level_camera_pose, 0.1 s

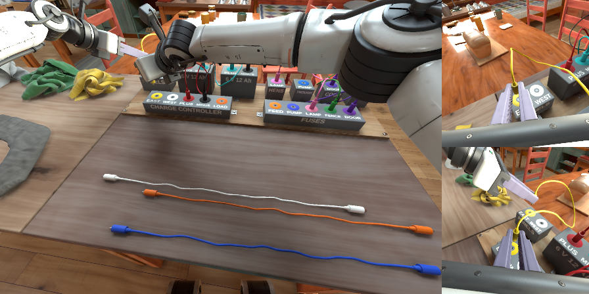R -212 256 515, -56 55 63, 75 0 67, 13. L -280 243 645, 40 55 74, 88 1 -48, 13. Base. Head 0 49. Camera 378, 0 75 66, 100 0 0
R447564379444555563575500567013 L430561411540555574588501452013 B500500500 E500500

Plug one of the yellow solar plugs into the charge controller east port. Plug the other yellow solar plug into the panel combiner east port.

R446569379443553563575500567000 L430564412540553574588500453000
